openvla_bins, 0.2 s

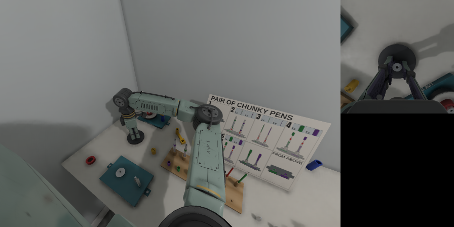R -204 120 658, 0 77 64, -36 -60 71, 20. Base. Camera 1344, 0 -77 -64

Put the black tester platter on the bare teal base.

128 128 128 128 128 128 22 128 128 128
